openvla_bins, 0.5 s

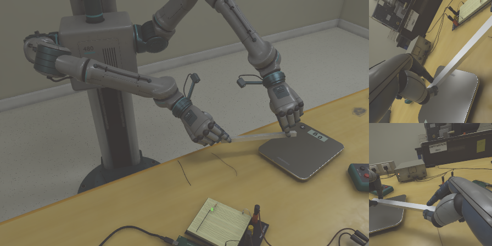R 118 40 910, 79 49 37, 13 45 -88, 0, tips 14 38 122, 16 61 122, 7 32 70, -8 29 64, -17 31 57. L 293 22 928, 33 83 45, -13 -44 89, 0, tips 16 -39 122, 17 -61 122, 7 -32 70, -8 -29 64, -17 -31 56. Camera 1431, -1 -79 -61

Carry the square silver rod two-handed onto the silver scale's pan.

171 144 163 146 128 123 0 128 129 127 129 127 128 128 128 128 128 128 128 128 128 128 171 144 164 148 136 108 0 128 128 128 128 128 128 128 128 128 128 128 128 128 128 128
